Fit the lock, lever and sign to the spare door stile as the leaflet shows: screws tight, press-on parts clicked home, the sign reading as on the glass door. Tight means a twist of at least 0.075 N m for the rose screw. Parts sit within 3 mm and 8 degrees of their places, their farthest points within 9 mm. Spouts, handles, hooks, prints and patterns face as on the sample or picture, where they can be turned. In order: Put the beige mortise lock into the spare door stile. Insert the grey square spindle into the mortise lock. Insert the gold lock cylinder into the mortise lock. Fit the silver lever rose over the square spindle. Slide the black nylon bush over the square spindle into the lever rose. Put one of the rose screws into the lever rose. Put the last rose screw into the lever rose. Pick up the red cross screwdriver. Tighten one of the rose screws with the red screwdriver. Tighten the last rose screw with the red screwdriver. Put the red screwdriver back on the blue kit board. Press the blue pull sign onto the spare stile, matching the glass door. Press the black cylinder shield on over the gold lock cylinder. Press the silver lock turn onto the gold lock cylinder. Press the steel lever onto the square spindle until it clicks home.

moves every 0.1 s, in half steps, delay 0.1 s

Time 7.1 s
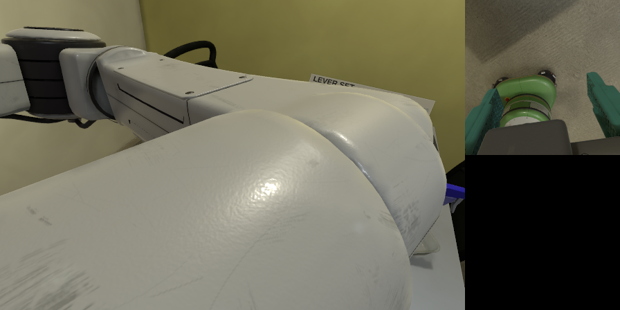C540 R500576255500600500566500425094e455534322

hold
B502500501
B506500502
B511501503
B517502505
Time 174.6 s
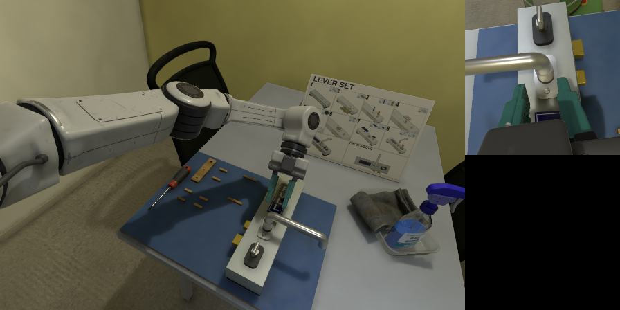C540 R538630355478572435405500532033e473567367

R493486488530440496500e377512543
R493486486534436498500e386504532
R495486484536432503500e412478526
R493486482537430507500e437454522
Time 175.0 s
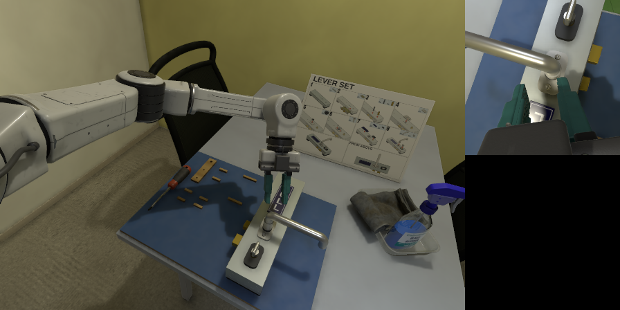C540 R538627352506587450401500488033e451566375

R491486481537428513500e469436518
R491486481533428520500e503426512
R491488481532426524500e534426504
R491494483528426526500e554430496
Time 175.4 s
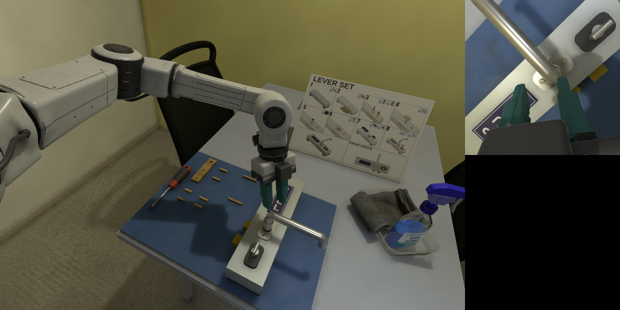C540 R536625349514597481421500439033e450551378

R491504483524428530500e573448487
R493528488516448523500e559486486
R498552494507476512500e535520490
R498560500e514530495
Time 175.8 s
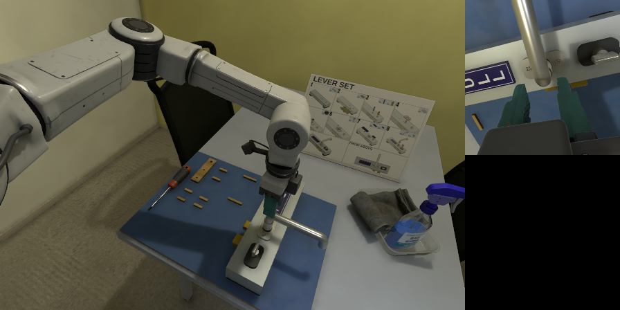C540 R534630346500600500454500411033e461547375

R500546498500500500467e504526498
R500526500
hold
hold
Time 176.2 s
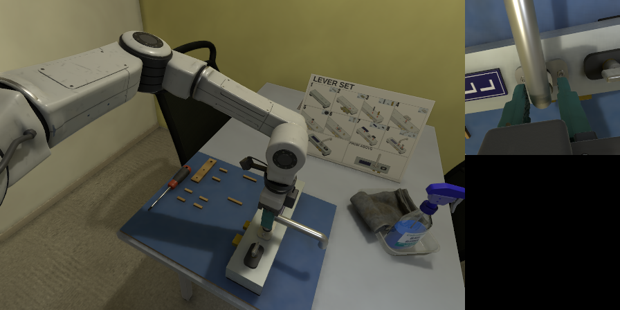C540 R534637346500600500454500411027e462551375

hold
hold
hold
R500506498
R500516498
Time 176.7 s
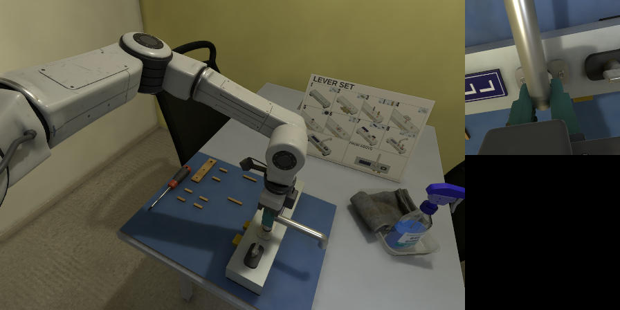C540 R534637346500600500454500411020e462551375

R500524500
R498532498
R498536498
hold
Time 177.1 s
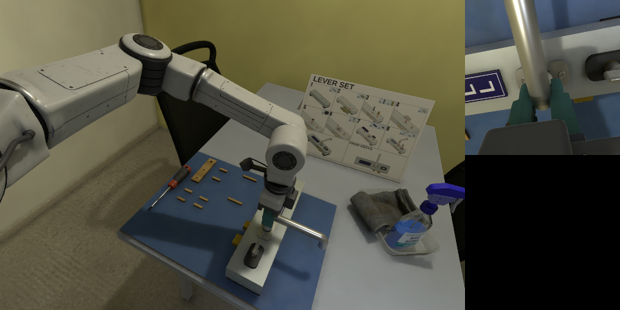C540 R534637346500600500454500411020e462552375

R498528498
R498518498
R498508498
R498498498
R500494498
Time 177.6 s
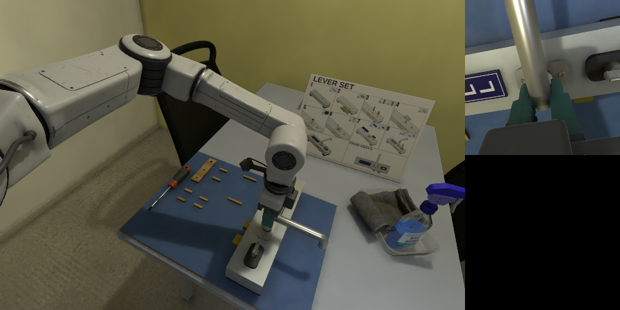C540 R534637346501600500454500411020e461552375

hold
hold
R500496498
R502500500500500500516
Re502494500
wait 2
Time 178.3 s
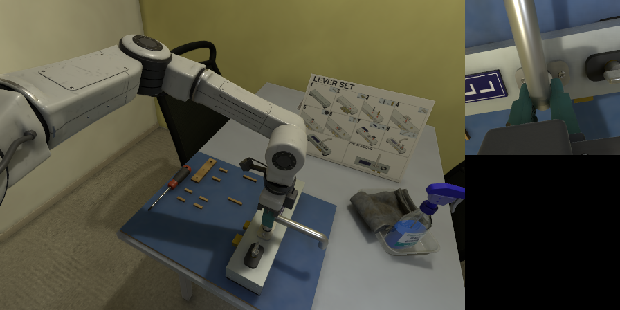C540 R534637346501600500454500411020e462551375

hold
hold
R500498500
R500484500
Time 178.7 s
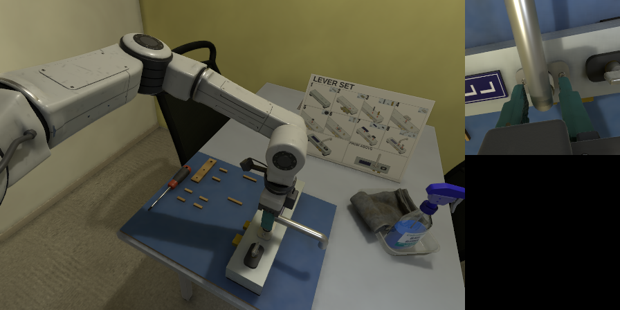C540 R534637346501600500454500411036e462551375

R498466500
R498446502
R497432508e490456505
R491432521
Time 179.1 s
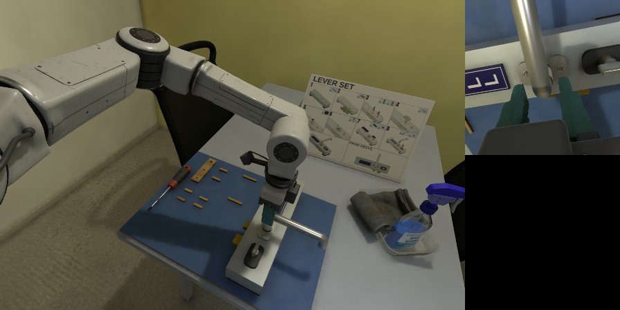C540 R534627347501600500454500411036e460545376

R486440533500500500540
R487460537500500502540
R490476531500500502540
R495490518500500500540
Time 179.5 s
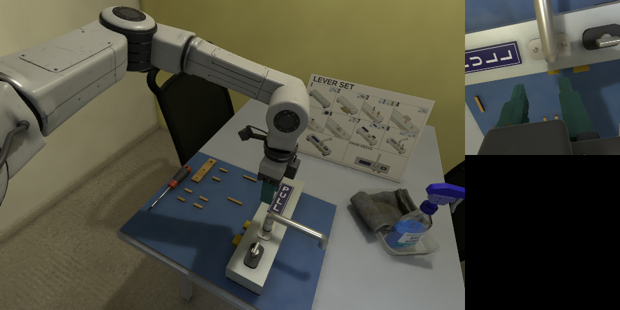C540 R532618353500600500454500411036e455540377

R498498506500500500540
R500500498500500500540
R500500498500500500540
R500500500500500500535
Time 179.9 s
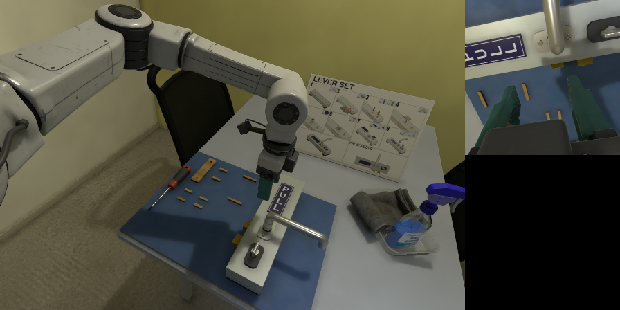C540 R531617354500600500454500411063e454540377

R500500500
hold
hold
hold
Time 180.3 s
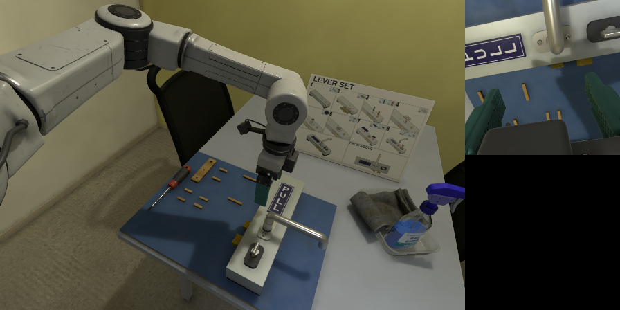C540 R531617354500600500454500411094e454540377

hold
hold
hold
hold
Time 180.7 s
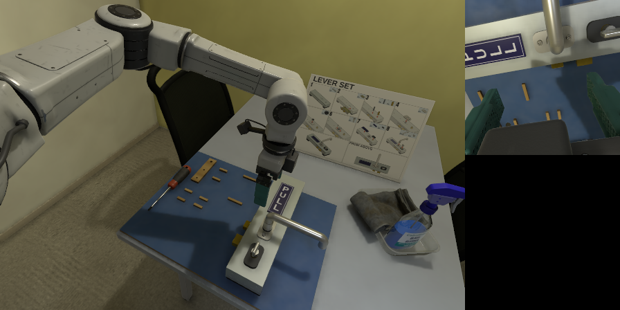C540 R531617354500600500454500411094e454540377

hold
hold
hold
hold
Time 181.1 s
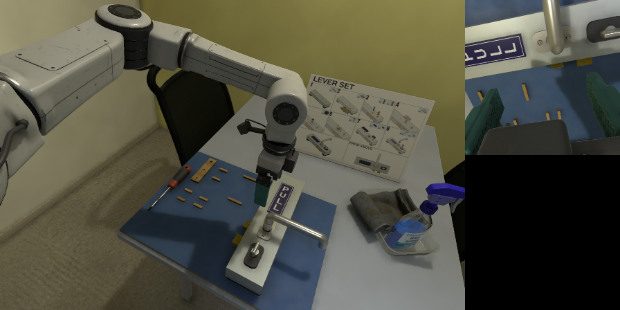C540 R531617354500600500454500411094e454540377

done
